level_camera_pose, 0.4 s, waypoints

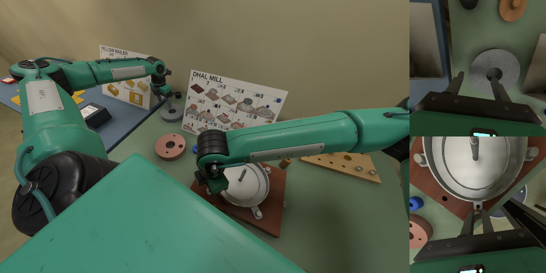R 18 457 170, 0 100 0, 45 0 -89, 18. L -230 483 655, 0 100 0, 83 0 -56, 65. Base. Camera 549, 0 77 64, 100 0 0
R505614293500600500545500411018 L442621414500600500583500444065 B500500500

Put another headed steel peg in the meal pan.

R505616292500600500545500411000 L443623414
